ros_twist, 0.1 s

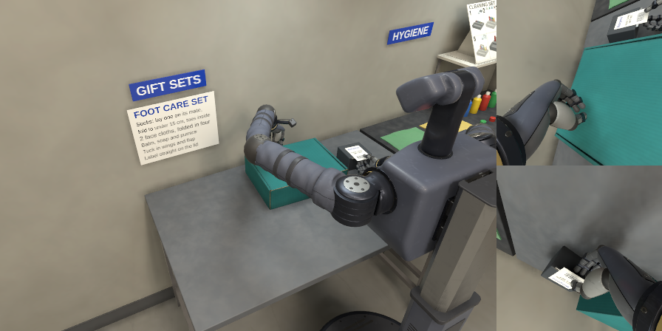R 557 -300 875, 99 -14 0, 0 0 -100, 17, tips 15 31 124, 21 63 125, 4 64 125, -12 64 122, -27 67 109. L 689 86 982, -6 6 -100, -63 77 9, 6, tips 15 -36 124, 21 -57 125, 4 -57 126, -12 -58 122, -28 -60 109. Base. Camera -423 731 1809, 74 -33 -58, -43 -90 -3

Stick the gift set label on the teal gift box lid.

right_twist: {linear: {x: 0.012, y: -0.004, z: -0.003}, angular: {x: 0.00, y: 0.00, z: 0.00}}
right_gripper: {position: 0.017}
right_thumb: {thumb_x: 0.000, thumb_y: -0.030, thumb_z: 0.009}
right_index: {index_x: 0.000, index_y: 0.024, index_z: 0.000}
right_middle: {middle_x: 0.000, middle_y: 0.000, middle_z: 0.000}
right_ring: {ring_x: 0.000, ring_y: 0.000, ring_z: 0.000}
right_little: {little_x: 0.000, little_y: 0.000, little_z: 0.000}
left_twist: {linear: {x: 0.000, y: 0.000, z: 0.000}, angular: {x: 0.00, y: 0.00, z: 0.00}}
left_gripper: {position: 0.006}
left_thumb: {thumb_x: 0.000, thumb_y: 0.000, thumb_z: 0.000}
left_index: {index_x: 0.000, index_y: 0.000, index_z: 0.000}
left_middle: {middle_x: 0.000, middle_y: 0.000, middle_z: 0.000}
left_ring: {ring_x: 0.000, ring_y: 0.000, ring_z: 0.000}
left_little: {little_x: 0.000, little_y: 0.000, little_z: 0.000}
cmd_vel: {linear: {x: 0.000, y: 0.000}, angular: {z: 0.00}}
